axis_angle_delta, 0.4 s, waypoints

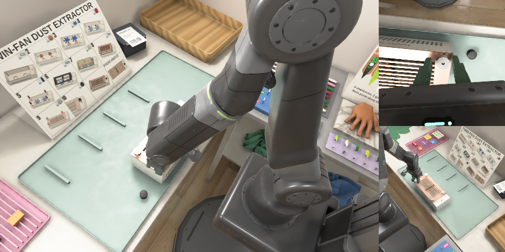R 376 86 94, 0 -1 -100, -17 98 -1, 35. Base. Camera 205 380 790, 21 -54 -82, -85 -51 12

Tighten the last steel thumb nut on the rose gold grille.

position: 0.0 0.1 0.0; rotation: -0.01 0.02 1.00 2.2; gripper: 0.9
base: 0.0 0.0 0.0
